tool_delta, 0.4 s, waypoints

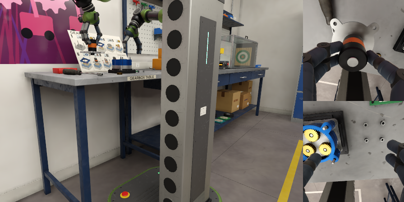R -124 -69 1253, -1 100 0, 67 1 74, 102, tips 0 -60 145, 12 59 147, -12 59 147. L -304 -99 1012, -1 100 -1, 54 1 84, 33, tips 0 26 145, 12 -24 146, -12 -25 146. Base. Camera 918, 0 20 98, 100 -1 0

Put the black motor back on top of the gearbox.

R498581521499499500501t500500500i500501500m500501500 L497611475499500514485t500472489i500521493m500525490 B500500500
